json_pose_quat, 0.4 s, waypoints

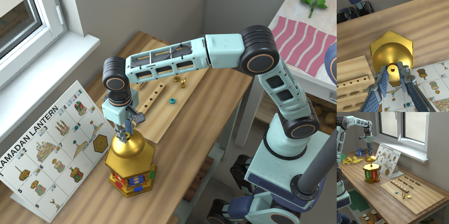R 480 299 293, 0 0 -100, 1 100 0, 23. Base. Camera 70 757 1242, 29 -51 -81, -87 -50 1
{"arm": {"position": [0.480, 0.299, 0.293], "rotation": [0.000, -0.007, -1.000, -0.001], "gripper": 0.023}, "base": [0.000, 0.000, 0.000]}

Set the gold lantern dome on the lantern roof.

{"arm": {"position": [0.480, 0.299, 0.278], "gripper": 0.000}}
